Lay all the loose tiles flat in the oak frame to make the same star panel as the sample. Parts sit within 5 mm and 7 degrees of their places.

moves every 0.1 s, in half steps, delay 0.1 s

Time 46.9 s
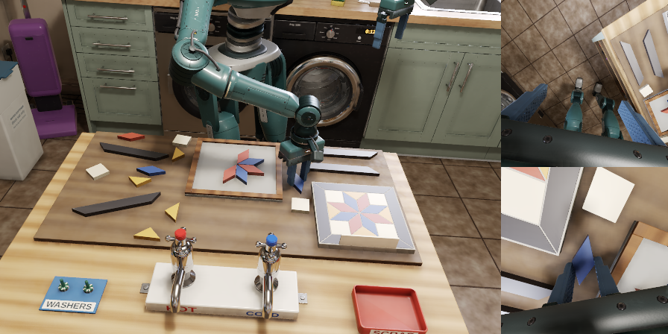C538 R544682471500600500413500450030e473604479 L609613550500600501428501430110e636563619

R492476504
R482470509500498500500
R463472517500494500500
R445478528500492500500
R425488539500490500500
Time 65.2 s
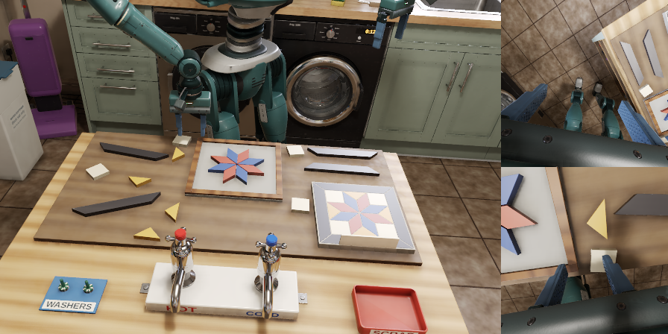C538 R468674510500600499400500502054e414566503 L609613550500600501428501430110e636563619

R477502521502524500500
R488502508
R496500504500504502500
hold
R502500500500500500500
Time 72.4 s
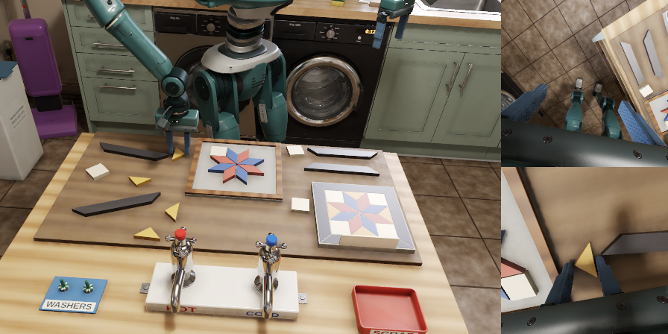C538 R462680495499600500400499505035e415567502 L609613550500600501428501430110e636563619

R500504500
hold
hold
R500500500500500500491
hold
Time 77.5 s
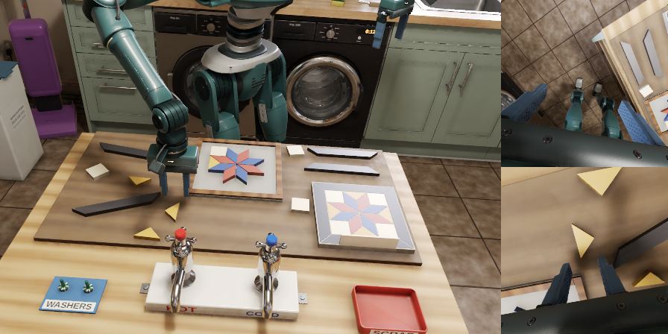C538 R466674443500600500400500502041e427576490 L609613550500600501428501430110e636563619

R494500488
hold
R500500500
hold
R500504500
R502518494
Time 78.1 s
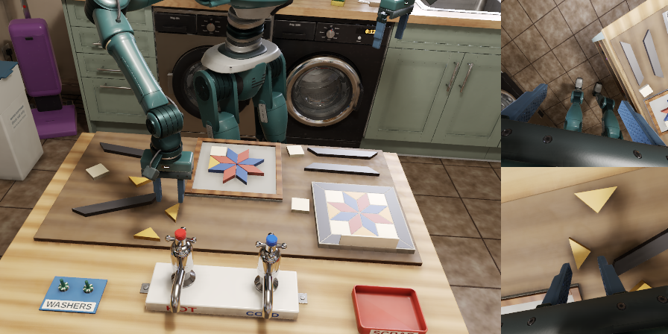C538 R464674439499600500400499502041e428576489 L609613550500600501428501430110e636563619

R502532490
R502534490500500498500
R502528492
R502516494
R500508498
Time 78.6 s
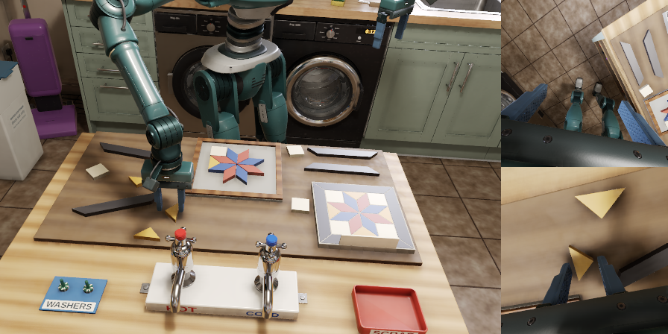C538 R465680437500600500400500502041e432580487 L609613550500600501428501430110e636563619

hold
hold
R500500500500500500486
hold
hold
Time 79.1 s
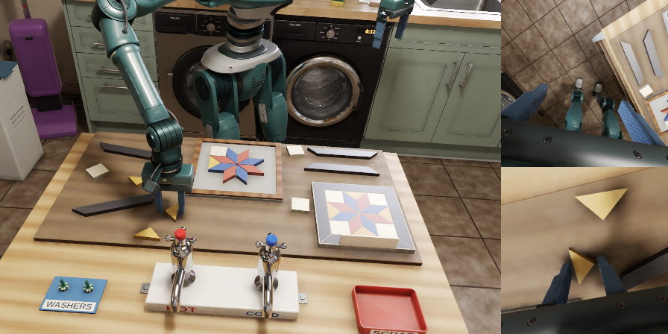C538 R465681437500600500400500502041e432580486 L609613550500600501428501430110e636563619

hold
hold
R500494500
R502486500
R508474506
R519468515
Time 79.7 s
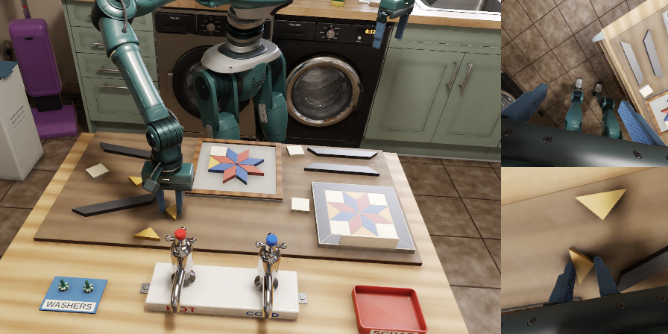C538 R465681437500600500400500502030e432580487 L609613550500600501428501430110e636563619

R537472531502502500500
R556480546
R572488561
R585492571
R591494577
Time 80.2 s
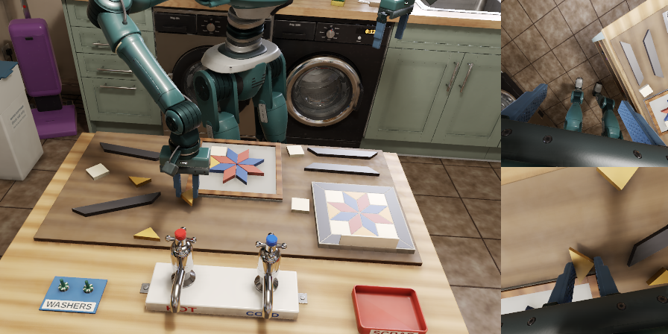C538 R476674446500600500400500503030e430577488 L609613550500600501428501430110e636563619

R591496577
R591498577
R591500575e543516474
R589500575500502500500
R589500573
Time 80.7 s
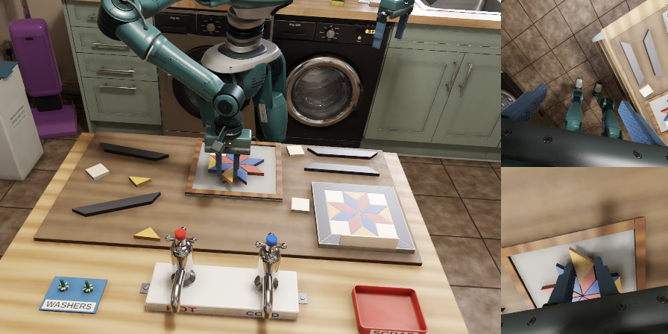C538 R500673466500600500400500503030e437581483 L609613550500600501428501430110e636563619

R579502567
R564504556502500498500
R543504538
R527502523
R514500511
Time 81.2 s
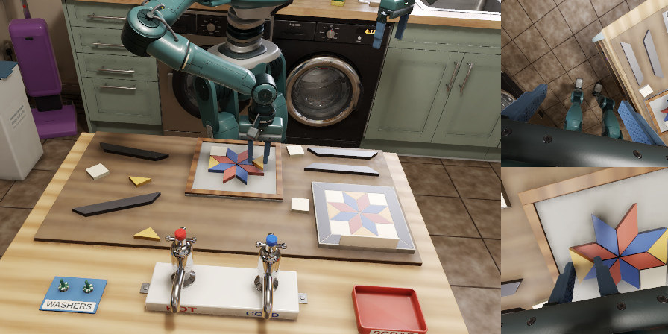C538 R518674481500600500400500503030e450587478 L609613550500600501428501430110e636563619

hold
hold
hold
R498508500
R496518500498502502500
R496520500
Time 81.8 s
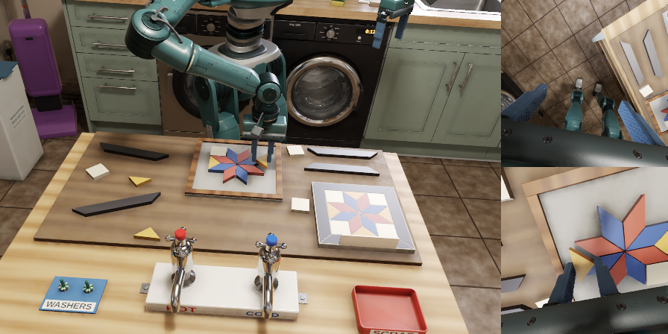C538 R520674483500600501400500503030e452588478 L609613550500600501428501430110e636563619

R496514500
R496510500
R496508500
hold
R500502500500500500510
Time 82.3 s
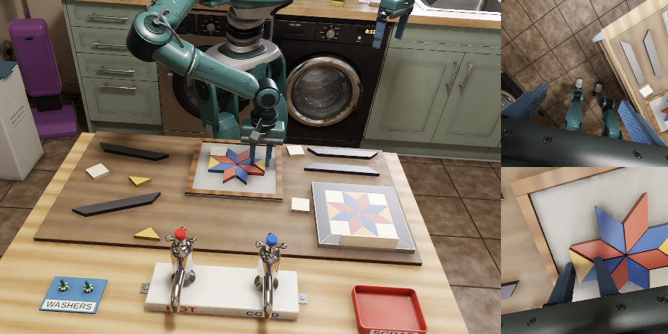C538 R519678483499600500400499504030e452590478 L609613550500600501428501430110e636563619

R500500500500500500505
hold
hold
hold
R500494500
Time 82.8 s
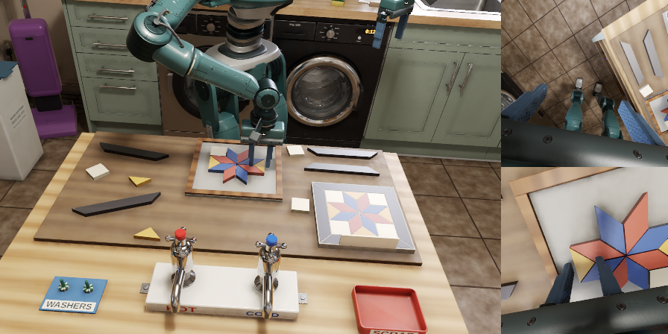C538 R519678483499600500400499504035e452590478 L609613550500600501428501430110e636563619

R500488500
R506480506500498500500
R515476513500496500520
R529480527500494500500
R542490540500490500500
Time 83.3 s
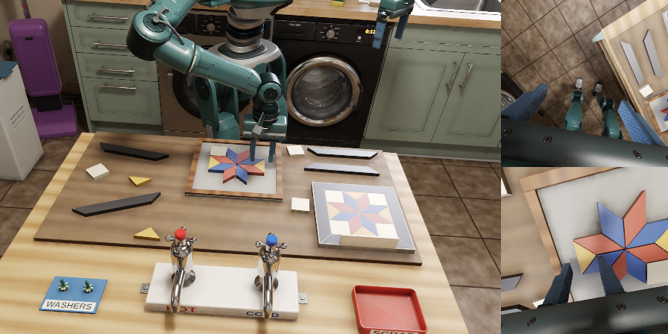C538 R521674485499600500400499503043e452589478 L609613550500600501428501430110e636563619

R554498554500488500500e558514488
R564500562500488500500
R569500565500486500500
R567502566502486500500
R558504558502488500500
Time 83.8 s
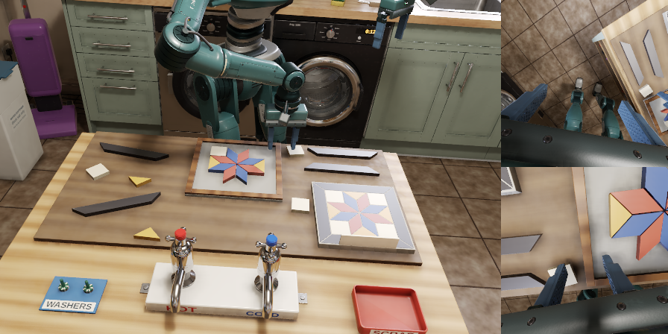C538 R536673500499600500400499491055e468594475 L609613550500600501428501430110e636563619

R548504546500490500500
R533504533500492498500
R521502521
R510500510500498500500
hold
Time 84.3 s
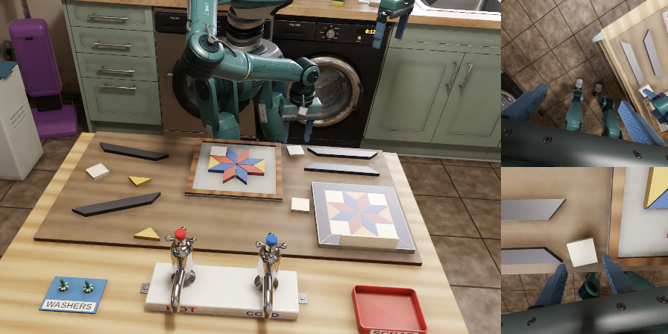C538 R546674509500600500401500484055e481599477 L609613550500600501428501430110e636563619

R500500500
hold
R498504498
R500518494
R500532488
R500534488
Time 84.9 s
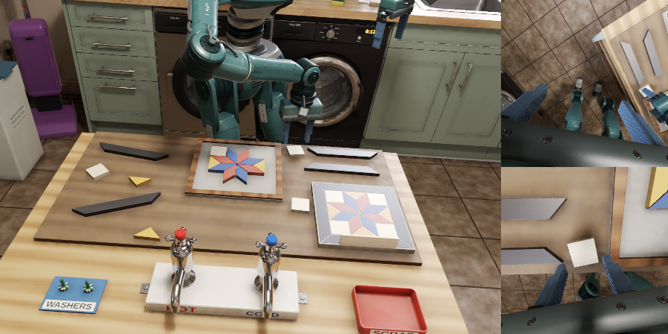C538 R546676508499600500401499484055e482599477 L609613550500600501428501430110e636563619

R500526490e504504502
R502516494
R502508498
hold
hold
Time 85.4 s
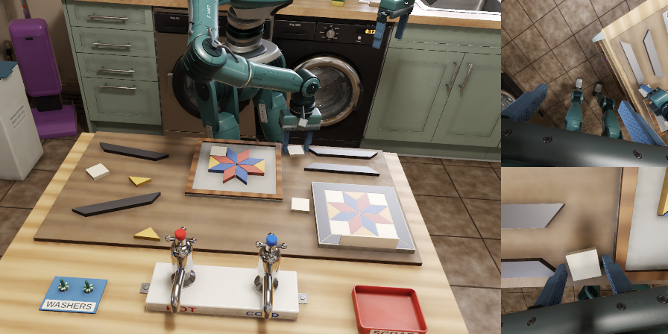C538 R546682507499600500401499484055e482601478 L609613550500600501428501430110e636563619

R500500500500500500485
hold
hold
hold
R500498500
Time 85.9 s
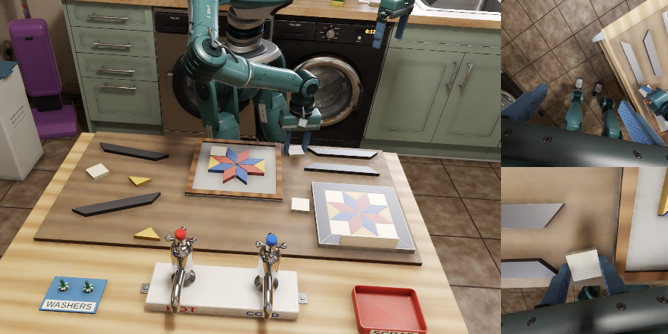C538 R546682507499600500401499484044e482601478 L609613550500600501428501430110e636563619

R500492500
R498486498500502500500
R486476495500504500500
R470468489500506500500
R441472480500512500500
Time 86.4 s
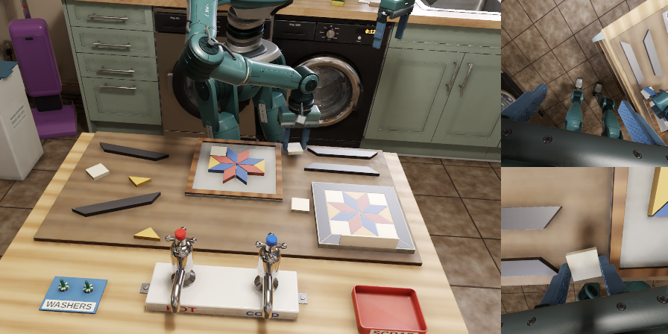C538 R544678506499600500401499486044e481600477 L609613550500600501428501430110e636563619

R415482471500518500500
R399490468500520500500
R403494468500518500500
R427496475500514502500
R453498484500510502500
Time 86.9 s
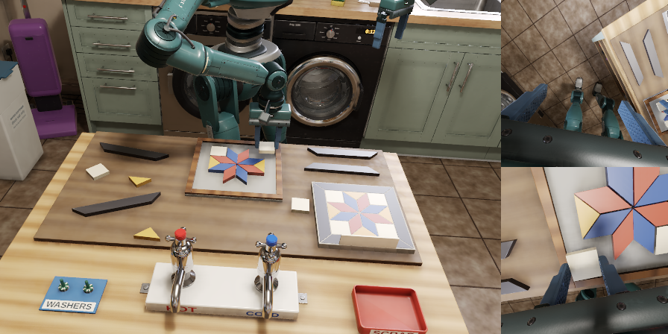C538 R522674498500600500400500501044e458593477 L609613550500600501428501430110e636563619

R480500493
R494500498
hold
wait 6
R502508498
R502516498e506502498
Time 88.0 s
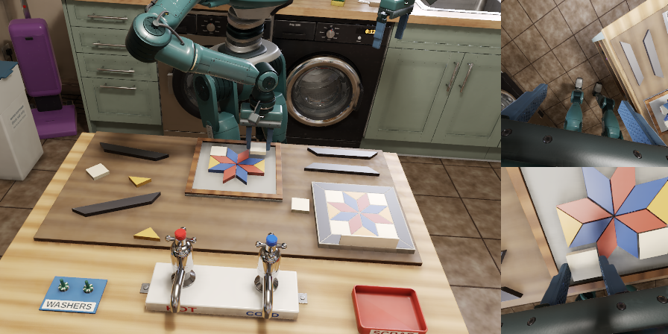C538 R518674497499600500400499504044e452591478 L609613550500600501428501430110e636563619

R500518498e506500498
R500512498
R498510498
R498508498
hold
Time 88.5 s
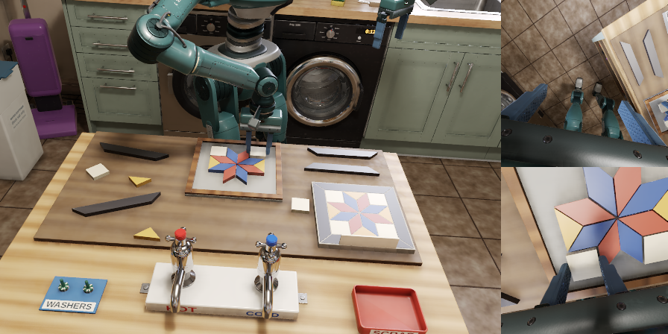C538 R518678496499600500400499504044e453591478 L609613550500600501428501430110e636563619

R500502500500500498510
R500502500500500500505
hold
R500500500500500500500
R500498500
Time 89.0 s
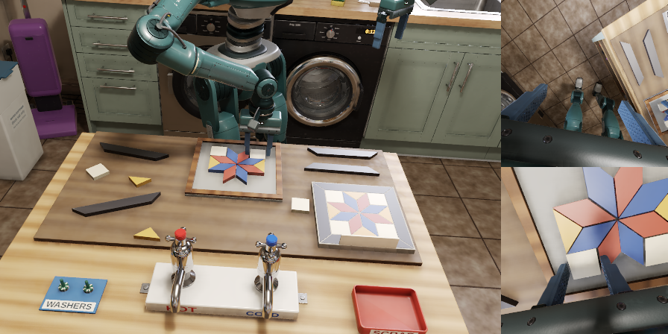C538 R518678496499600500400499504049e453591478 L609613550500600501428501430110e636563619

R500494500
R498488500
R490480498500498500500
R478476495500496500506
R458480492500490500500
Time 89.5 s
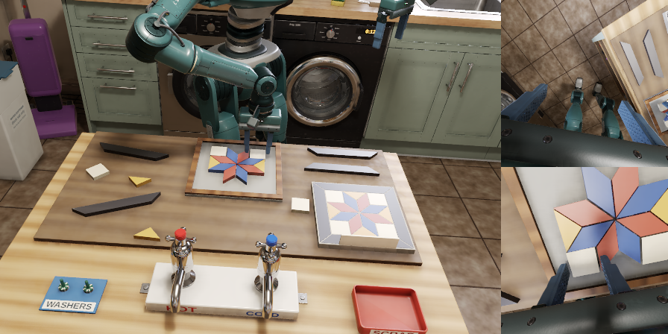C538 R517676496500600500400500503049e451590478 L609613550500600501428501430110e636563619

R435490486500484500500
R413498483500482500500
R399500480500480500500
R395498478502478500500
R393498478502478500500
